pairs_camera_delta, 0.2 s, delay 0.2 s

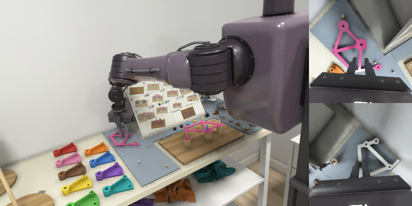R 321 -29 1411, -12 89 43, 27 -39 88, 9. L -148 149 1110, 13 92 37, 96 -2 -27, 24. Base. Camera 1376, -13 -92 -37

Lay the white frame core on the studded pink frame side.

R: position x=-1 y=-12 z=-6 grip=-9 | L: position x=+0 y=+0 z=+0 | base forward=+0 left=+0 turn_left=+0.0
